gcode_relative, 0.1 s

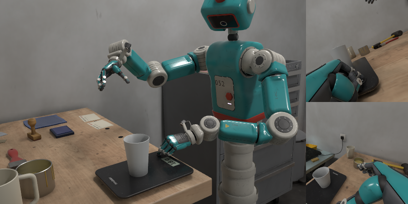R 499 -46 1044, 0 73 -68, 100 0 0, 63, tips 10 -10 80, 14 71 82, 3 72 82, -8 73 79, -19 71 66. L 433 82 845, 53 -45 -72, -84 -22 -49, 0, tips 14 -29 53, 11 -32 82, 4 -29 49, -7 -26 44, -15 -26 40. Camera 865 755 1205, -51 -82 -25, -84 54 -5

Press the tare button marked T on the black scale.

T2 G91 G1 X-1.0 Y0.9 Z11.5
